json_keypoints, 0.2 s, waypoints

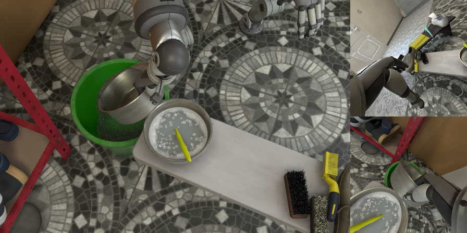R 504 -370 132, 25 13 -96, -76 -59 -27, 0, tips 13 39 105, 18 48 106, 2 48 105, -11 50 101, -22 57 91. L 542 -51 334, 0 0 -100, -100 0 0, 81, tips 13 10 103, 18 -89 104, 3 -89 105, -11 -90 102, -24 -88 86. Camera 971 -497 1052, -40 16 -90, 40 92 -1
{"right": {"points": [474.1, -384.9, 247.3, 511.4, -363.6, 134.8, 496.3, -375.5, 129.3], "thumb": [13.3, 38.7, 104.7], "index": [18.0, 48.4, 105.7], "middle": [1.8, 48.2, 105.3], "ring": [-10.8, 49.9, 101.5], "little": [-22.5, 56.8, 91.5]}, "left": {"points": [541.8, -51.4, 454.4, 491.5, -51.3, 334.4, 592.1, -51.4, 334.4], "thumb": [12.6, 10.3, 103.3], "index": [17.7, -89.0, 104.3], "middle": [3.4, -89.5, 105.3], "ring": [-10.5, -90.1, 102.1], "little": [-23.7, -87.9, 85.8]}}

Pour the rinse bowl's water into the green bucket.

{"right": {"points": [460.9, -391.8, 246.8, 505.2, -367.0, 137.7, 490.5, -378.7, 130.8], "thumb": [19.6, 80.4, 75.0], "index": [15.6, 23.4, 92.7], "middle": [4.1, 36.0, 99.6], "ring": [-10.4, 47.1, 100.3], "little": [-22.9, 56.8, 91.4]}, "left": {"points": [541.6, -51.1, 454.6, 491.3, -51.1, 334.6, 591.9, -51.2, 334.6]}}
